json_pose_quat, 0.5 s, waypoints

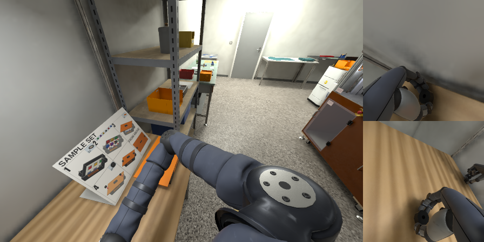R 263 140 22, 0 -1 -100, 9 100 -1, 25, tips 15 28 124, 23 67 125, 6 69 125, -10 40 63, -21 39 57. L 508 470 23, 0 0 -100, -10 -100 0, 26, tips 15 -27 124, 23 -68 125, 6 -68 125, -10 -40 64, -21 -39 57. Base. Head -41 36. Camera 117 -57 638, 61 -53 -59, -65 -76 0
{"right": {"position": [0.263, 0.140, 0.022], "rotation": [0.001, -0.047, -0.999, 0.003], "gripper": 0.025, "thumb": [0.015, 0.028, 0.124], "index": [0.023, 0.067, 0.125], "middle": [0.006, 0.069, 0.125], "ring": [-0.010, 0.040, 0.063], "little": [-0.021, 0.039, 0.057]}, "left": {"position": [0.508, 0.470, 0.023], "rotation": [0.000, 0.999, -0.048, -0.001], "gripper": 0.026, "thumb": [0.015, -0.027, 0.124], "index": [0.023, -0.068, 0.125], "middle": [0.006, -0.068, 0.125], "ring": [-0.010, -0.040, 0.064], "little": [-0.021, -0.039, 0.057]}, "base": [0.000, 0.000, 0.000], "head": [-0.707, 0.630]}

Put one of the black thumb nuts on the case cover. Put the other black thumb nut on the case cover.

{"right": {"position": [0.281, 0.113, 0.119], "rotation": [0.000, -0.056, -0.998, 0.002], "gripper": 0.010, "thumb": [0.016, 0.041, 0.121], "index": [0.022, 0.060, 0.124], "middle": [0.005, 0.061, 0.123], "ring": [-0.010, 0.041, 0.057], "little": [-0.021, 0.041, 0.053]}, "left": {"position": [0.506, 0.437, 0.120], "rotation": [0.000, 0.998, -0.070, 0.000], "gripper": 0.010, "thumb": [0.016, -0.039, 0.121], "index": [0.023, -0.061, 0.124], "middle": [0.006, -0.061, 0.123], "ring": [-0.010, -0.040, 0.059], "little": [-0.021, -0.039, 0.054]}, "base": [0.000, 0.000, -0.001]}
